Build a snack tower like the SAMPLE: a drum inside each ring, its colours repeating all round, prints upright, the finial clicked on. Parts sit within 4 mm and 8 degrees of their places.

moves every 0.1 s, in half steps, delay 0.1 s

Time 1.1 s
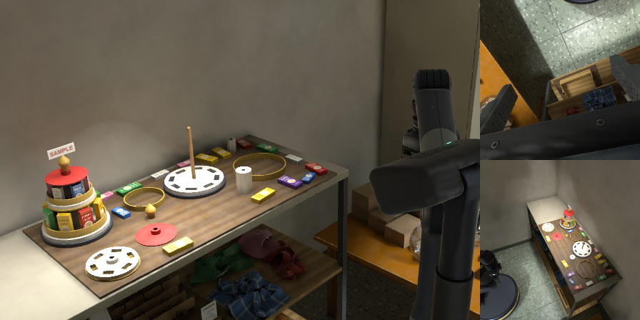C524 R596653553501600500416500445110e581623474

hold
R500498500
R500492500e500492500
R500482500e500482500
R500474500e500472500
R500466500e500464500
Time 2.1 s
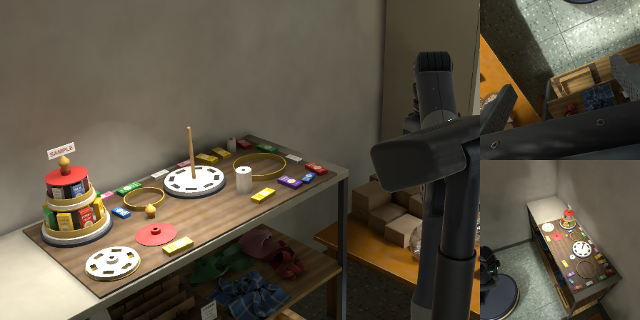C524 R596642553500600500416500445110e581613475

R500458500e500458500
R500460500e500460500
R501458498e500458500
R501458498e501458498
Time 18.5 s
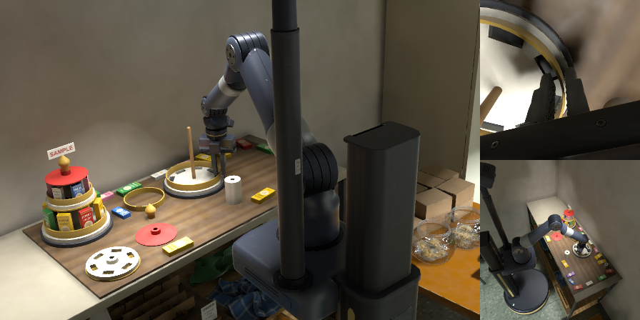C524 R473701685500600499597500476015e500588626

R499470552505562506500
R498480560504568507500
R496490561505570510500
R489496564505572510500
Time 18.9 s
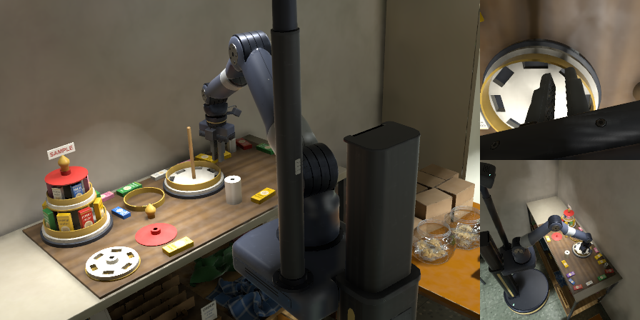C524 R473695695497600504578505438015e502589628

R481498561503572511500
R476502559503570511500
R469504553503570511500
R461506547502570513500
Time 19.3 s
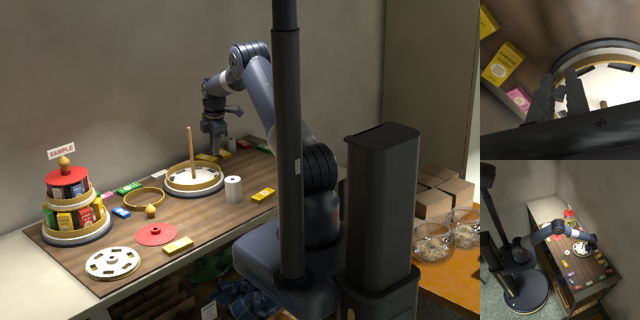C524 R469695709492599510533512406015e501597634

R454508542502570515500
R449512537501570517500
R444514531499570518500
R442518524499570518500
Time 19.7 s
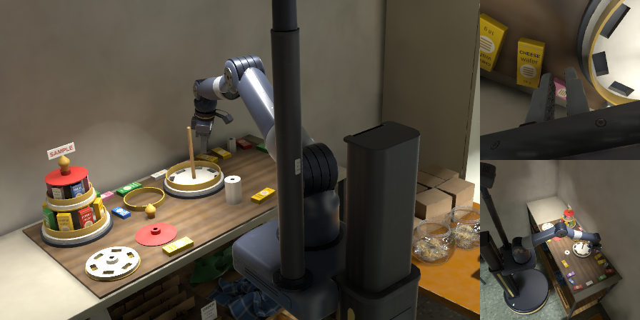C524 R459697719488598516480513403015e497607637

R444522518499568518500
R448526513498566520500
R459526510499556518500
R473520506498538512500
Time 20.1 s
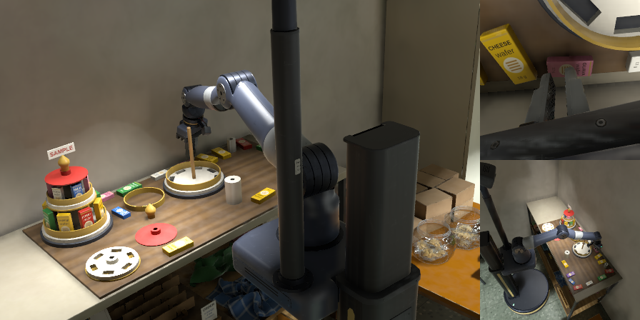C524 R446702724484597521433505426015e491618639

R489510503498520506500
R498504499499508504500
hold
hold
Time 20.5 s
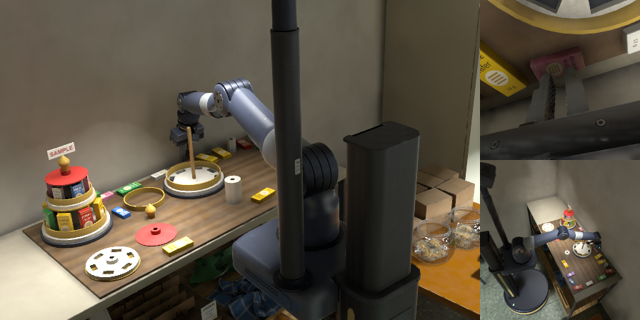C524 R442706725483596523420500441015e489623639

hold
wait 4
R501502496502500501540
R501508496502500501540
R501516498500500500540
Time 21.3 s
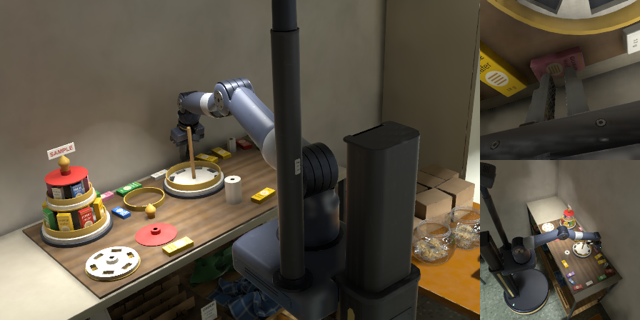C524 R442706725483596524420500440015e489622639

R502524499500500500540
R502522499500500500538
R502520499
hold
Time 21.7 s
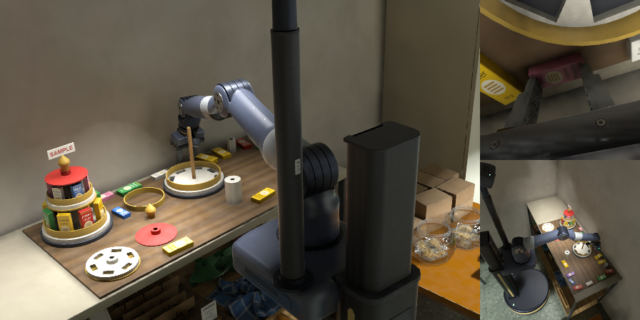C524 R442709724482595524420500440050e489624640

hold
hold
hold
hold
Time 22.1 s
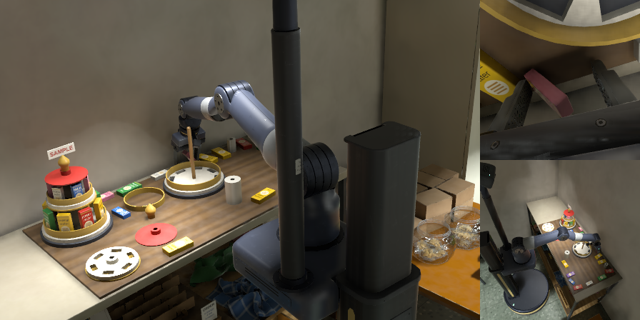C524 R443710725484595525420502441072e489624640

hold
R498506493
R496498493
R498482493
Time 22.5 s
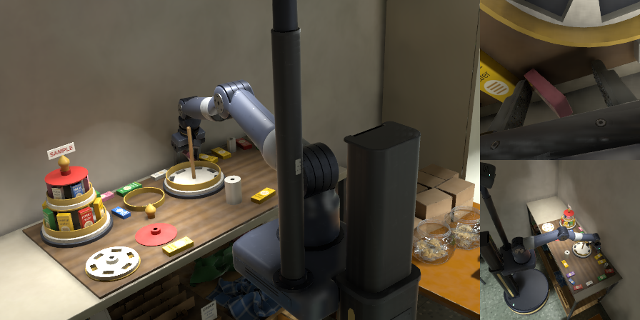C524 R443710725484595525420502441072e489624640

R500472494
R501474496
R501486498
hold
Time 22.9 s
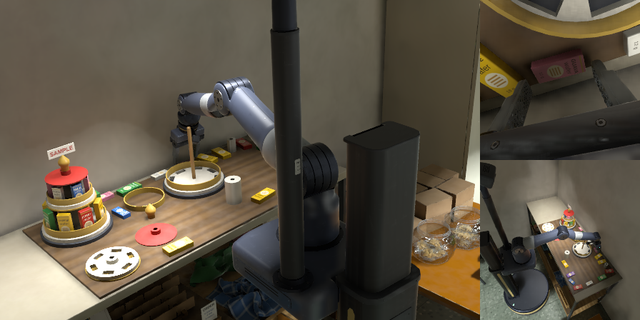C524 R442706724483596524420500440072e489621639

hold
R501506498500500500505
R501512498
R499520498500502500500
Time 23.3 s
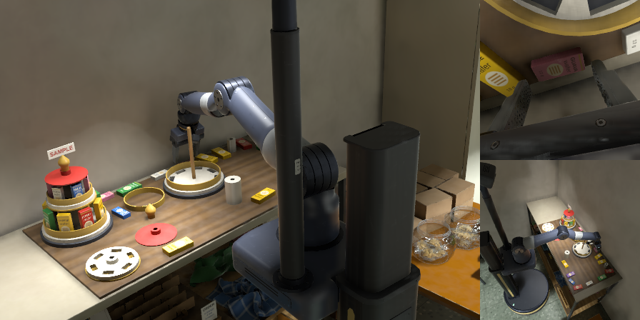C524 R442706724483596523420500440076e489622639

R499522498
R501522498
R501514498
hold
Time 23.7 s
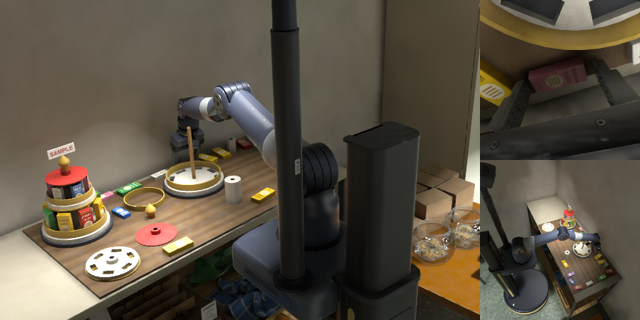C524 R442711724483596523419500441077e489625640

R501500498
hold
hold
R502498499500500500481
hold
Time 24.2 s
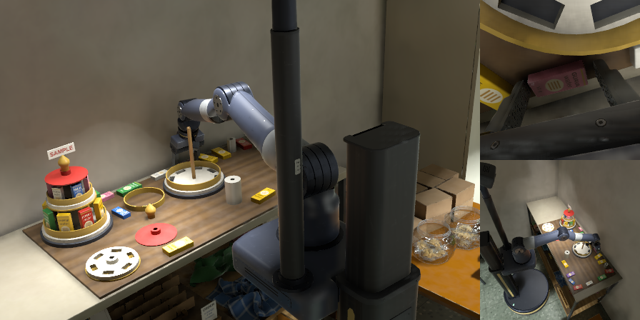C524 R442712724483596524419500441077e489625640

hold
hold
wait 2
R501496498500500500495
R502488499
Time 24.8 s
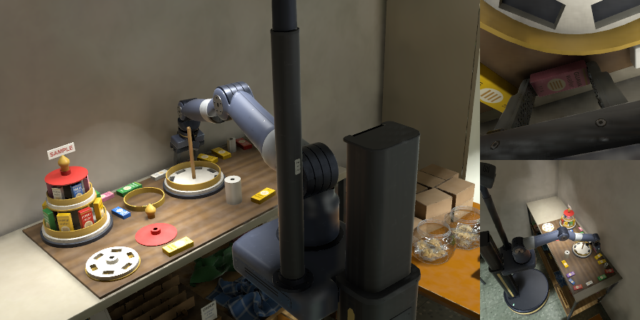C524 R442712724483596523419500441061e489625640

R506474500502498501500
R522458503500494500500
R542450507500490500500
R570456511500484500500
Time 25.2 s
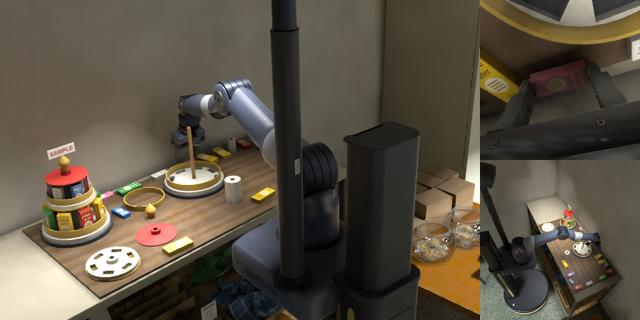C524 R444707725483596523421501439061e490621640

R593468516498478499500
R607480518498476499500
R611490519500476500500
R611498519500476500500
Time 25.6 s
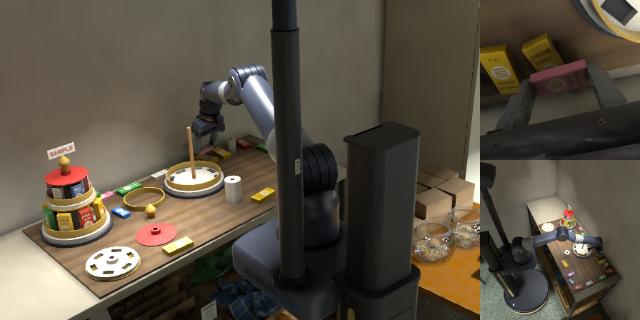C524 R463700728480596520431500428061e501613642

R614506518501474498500
R609514519501476498500
R601524518500478500500
R582536513500480500500
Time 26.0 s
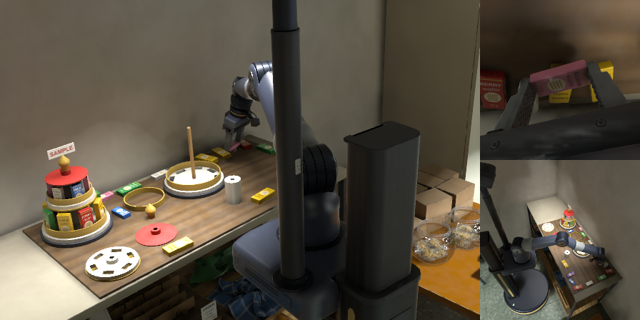C524 R487701733476596516445500416061e515613645

R558540509502484501500
R532538506
R511528499500498500500
R502516499
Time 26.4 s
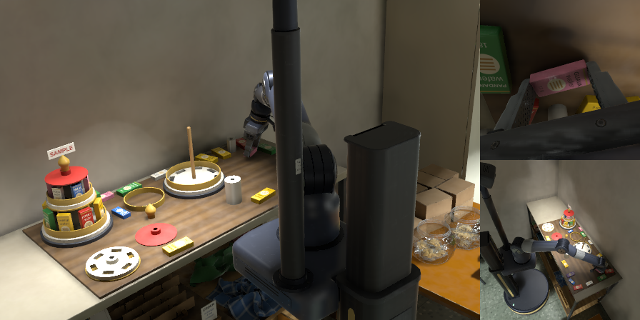C524 R500709735474596513456500410061e522621649

R501506498
hold
hold
R501500498
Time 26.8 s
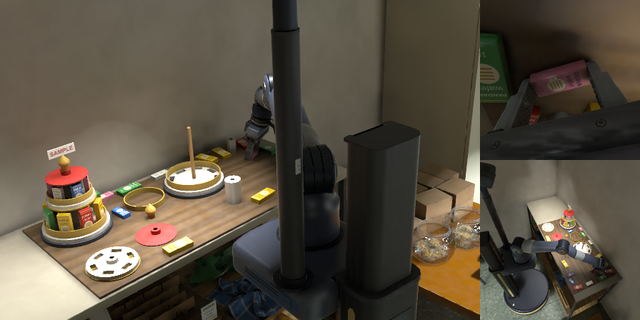C524 R501712735474596513456500410061e522623649

R501500498500500500513
hold
hold
hold
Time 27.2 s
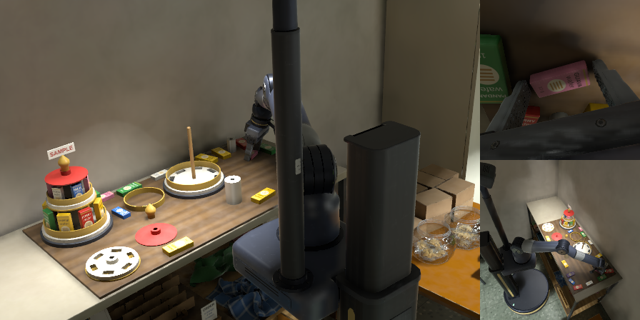C524 R501712735474596513456500410074e522623649

R501496498
R501488498
R499476498
R494452494
R485430489
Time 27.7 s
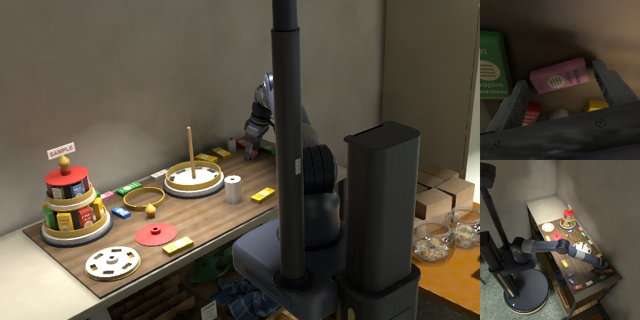C524 R501710735474596513456500410074e522621649

R467418479500504500500
R445418468500508500500
R425428458500512500500
R416442453500516500500
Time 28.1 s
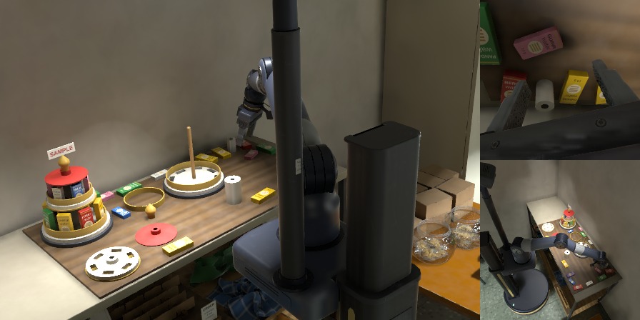C524 R493693731475596514453500412074e519608644

R405454450500518500500
R403466449498518499500
R398476450500516500500
R400484452500516500500
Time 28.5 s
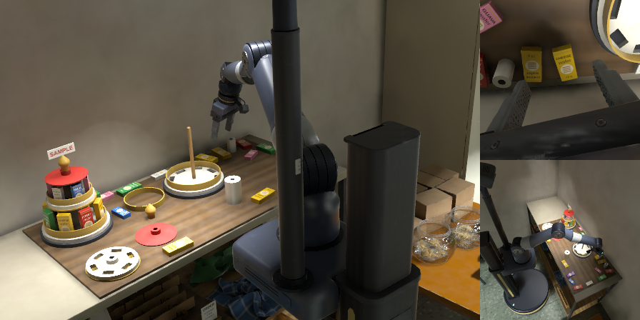C524 R472683721477596517442500419074e508595635

R396492451499518502500
R395498453499516502500
R394508457500516500500
R399522463500514500500
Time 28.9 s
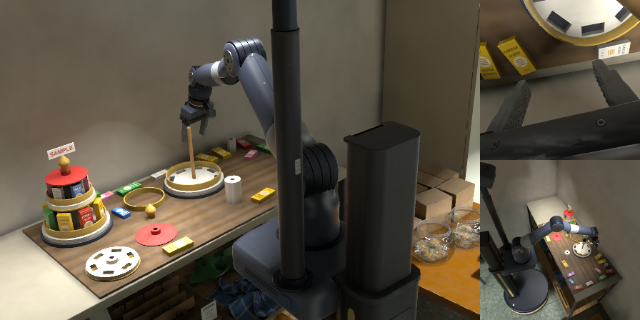C524 R449681711479596520432500427074e496593628

R400540471499508502500
R412556481499504502500
R435572495
R459580504502500501500
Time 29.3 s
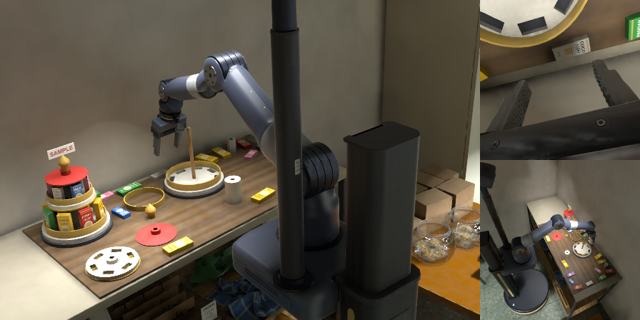C524 R428690705481596521427500432074e484602627

R481568509
R493542508
R501518504
R502504501
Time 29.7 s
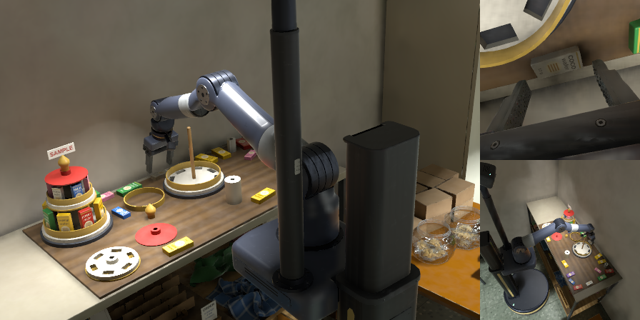C524 R421704706481596522426501432074e479615630

hold
hold
R502506501
R502514501
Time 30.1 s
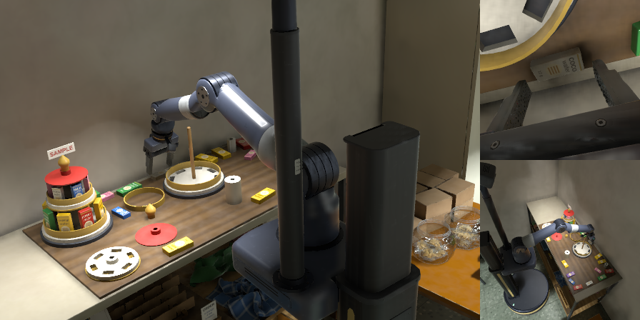C524 R421705706481596522427501432074e479615630

R502522501
R502522501
R502518499
R502512499
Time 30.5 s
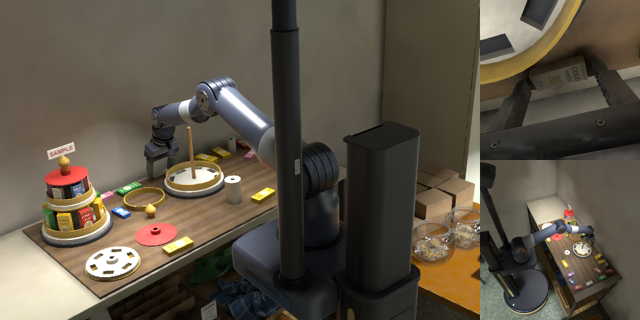C524 R421710707481596522427501432074e478618631

R502506499
hold
hold
R502498499500500500483
hold
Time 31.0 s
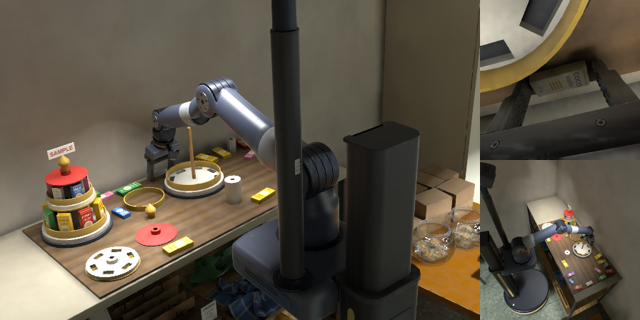C524 R421712706481596522427501432074e478619632

hold
hold
R500496500
R501484498
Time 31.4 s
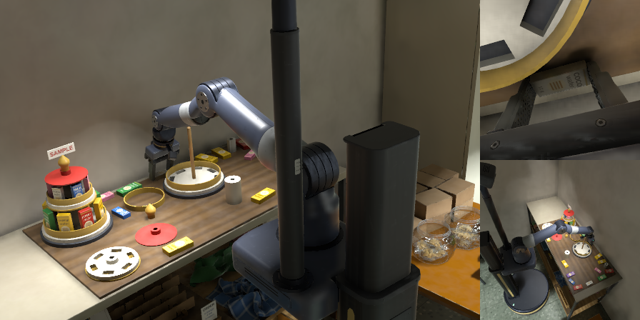C524 R421712706481596522427501432061e478619632

R502470494500498500495
R498448480500494500500
R494434458500492500500
R493436429500488500500
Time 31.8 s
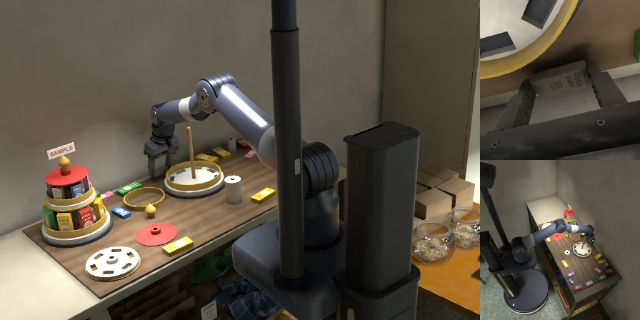C524 R421706705480596521428500431061e479614630

R495452400498484499500
R504472386498482499500
R514488381498482499500
R530504382500482500500
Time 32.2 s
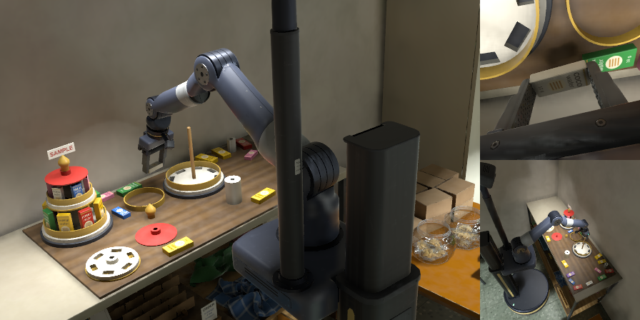C524 R419696689478596519435501424061e480595619

R547514389500482500500
R563526402498482499500
R576536417498482499500
R574548437500484500500
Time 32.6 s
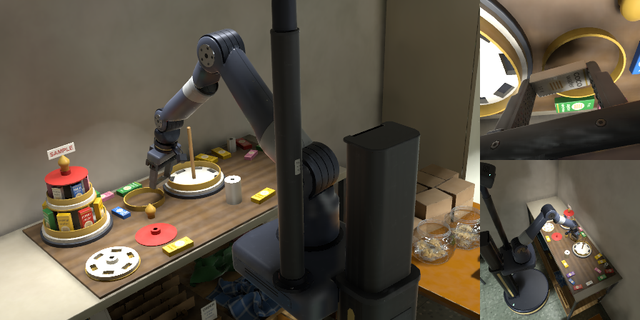C524 R429698661476596516447501415061e484581609

R559552457500488500500
R534546477
R514534490498498499500
R506520495500498500500
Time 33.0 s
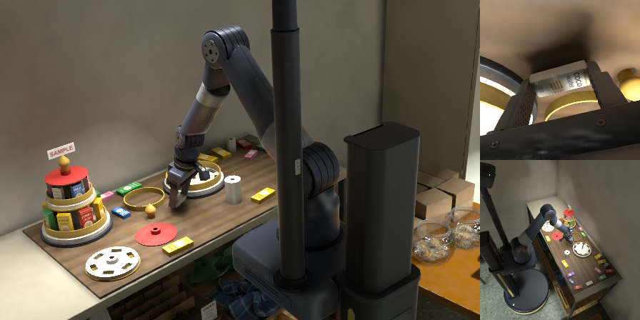C524 R441708651474596514455501411061e486580609

R502510499
hold
hold
R502498499
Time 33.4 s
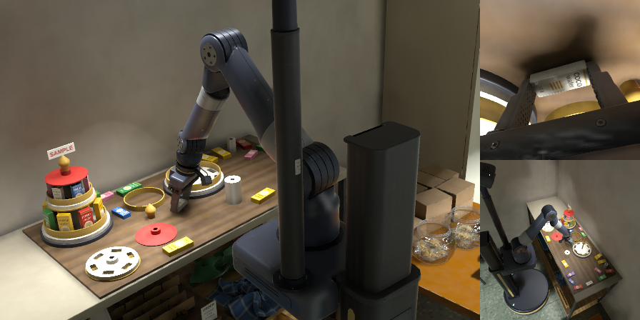C524 R442712650474596513456500410061e485582611

hold
hold
hold
R500498500500500500513
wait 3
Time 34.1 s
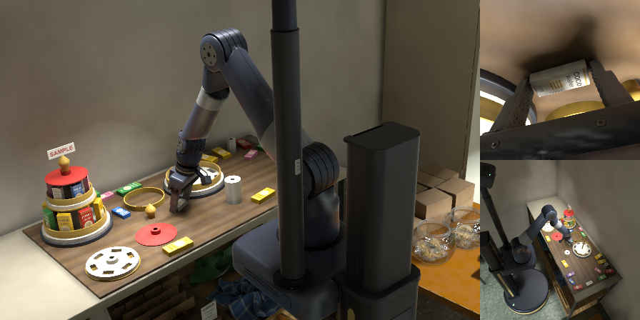C524 R441711650474596513456501410073e485582611

R502496499
R502488501
R504476501496508501500
R510462501489522503500
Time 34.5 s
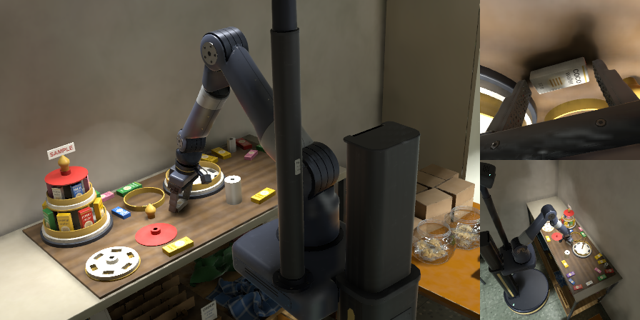C524 R441710650474596513455500411074e486581610

R516456501482538505500
R525460501472554508500
R529466502468564509500
R535470502465568510500
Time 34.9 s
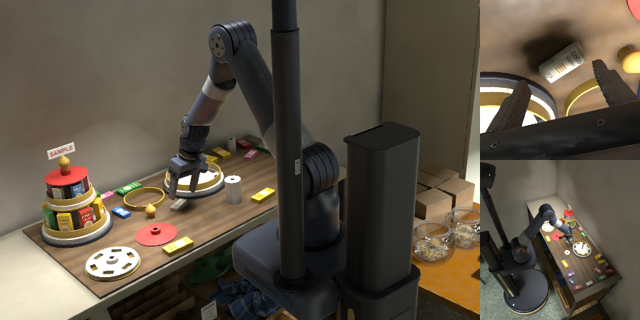C524 R445701651473596506429484432074e491576608

R537474503465568510500
R539474503464568510500
R539474503463568512500
R541476504465568512500
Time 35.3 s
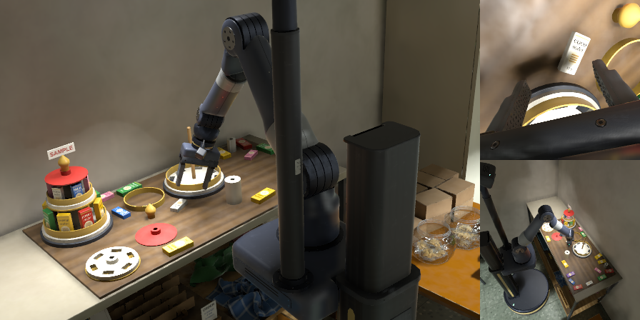C524 R453695652466594496408466483074e499573610

R541478504465568512500
R541480502464566514500
R543480503464566516500
R543480505464566516500
